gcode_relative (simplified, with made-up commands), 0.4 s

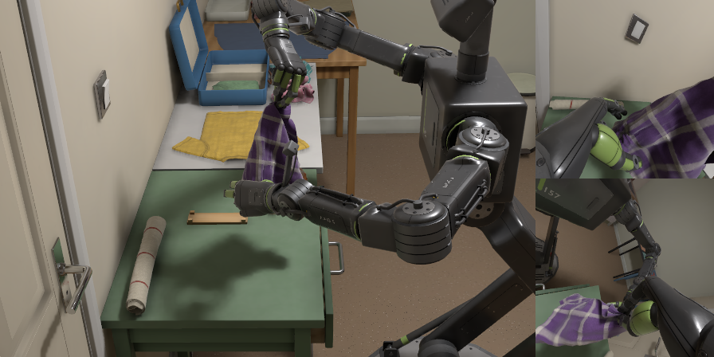R 435 15 1175, 27 23 -94, -64 77 1, 0, tips 11 36 124, 18 50 125, 5 51 124, -10 43 56, -22 42 51. L 496 112 1005, -5 -86 -50, -100 6 0, 78, tips 15 -1 125, 24 -93 125, 7 -93 125, -10 -40 66, -21 -39 59. Base. Camera 398 1498 1828, 4 -87 -50, -100 -3 -3

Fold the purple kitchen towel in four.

T2 G91 G1 X0.0 Y0.0 Z0.0 A0.0 B0.0 C0.0 S65.2
T2 M100 (thumb) 0.1 -5.0 0.0
T2 M100 (index) 0.0 9.1 0.0
T2 M100 (middle) 0.0 9.0 0.0
